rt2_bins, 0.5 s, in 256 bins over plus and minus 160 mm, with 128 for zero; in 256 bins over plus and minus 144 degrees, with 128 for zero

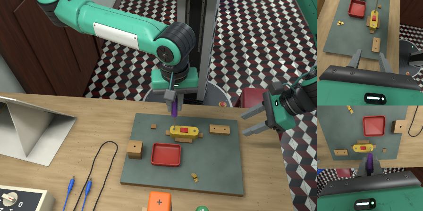R 563 92 160, 0 0 -100, 36 -93 0, 16. L 519 293 102, 14 -65 -75, -98 -21 0, 48. Camera 993 222 700, -59 -24 -77, -33 94 -4

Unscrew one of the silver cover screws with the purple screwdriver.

0 128 128 127 128 128 143 254 128 128 128 128 128 128 143
